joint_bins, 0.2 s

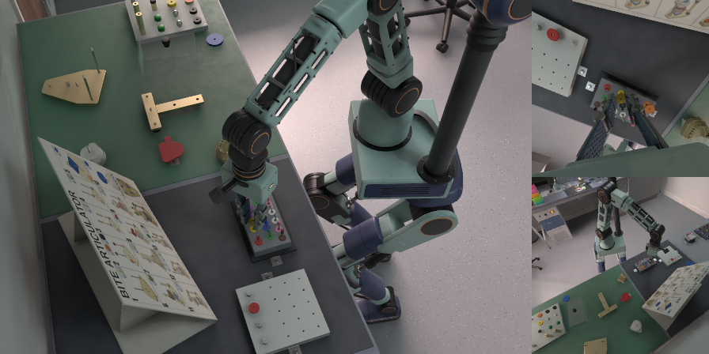R joints -35 15 9 105 -2 60 -13, 359 301 76, 0 0 -100, 84 -54 0, 20. Torso joints 238. Base. Camera 325 976 1138, 0 -60 -80, -100 1 -1

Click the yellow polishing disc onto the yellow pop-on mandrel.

127 128 128 130 127 124 131 23 128 128 128 128
